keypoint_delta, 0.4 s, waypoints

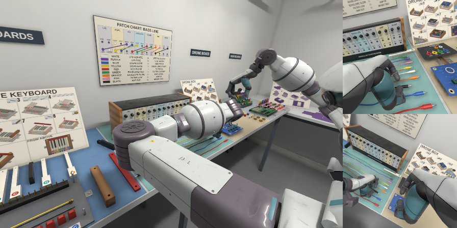R 391 212 843, 3 96 -27, -67 21 71, 8, tips 24 38 133, 26 78 135, 9 54 93. L 257 420 775, 25 94 24, 77 -4 -64, 8, tips 24 -38 134, 27 -78 135, 8 -54 93. Base. Camera 450, 3 36 93, 100 -7 0

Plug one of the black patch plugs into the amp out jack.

R500500500503500497497502503t500499500i500501500m500500500 L510523505498499504488499506t500500500i500500500m500500500
